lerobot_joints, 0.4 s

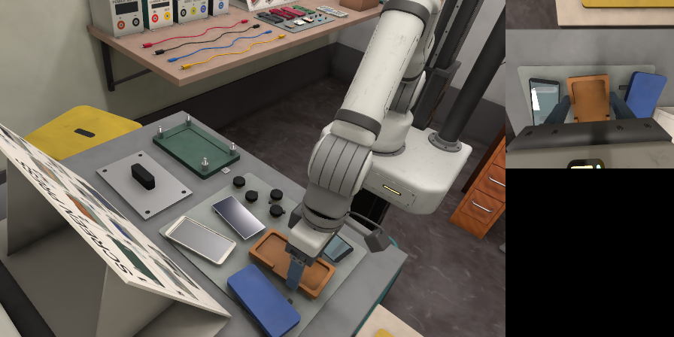R joints -11 30 108 0 42 98, 561 96 30, 0 0 -100, 100 5 0, 73. Torso joints 401. Camera 943 222 544, -63 -44 -63, -64 76 11
{"j1.pos": -10.8, "j2.pos": 29.7, "j3.pos": 107.7, "j4.pos": 0.0, "j5.pos": 42.3, "j6.pos": 98.2, "grip.pos": 67, "t1.pos": 401.3}

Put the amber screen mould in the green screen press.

{"j1.pos": -10.1, "j2.pos": 27.9, "j3.pos": 107.9, "j4.pos": 0.0, "j5.pos": 43.9, "j6.pos": 97.4, "grip.pos": 61, "t1.pos": 401.4}
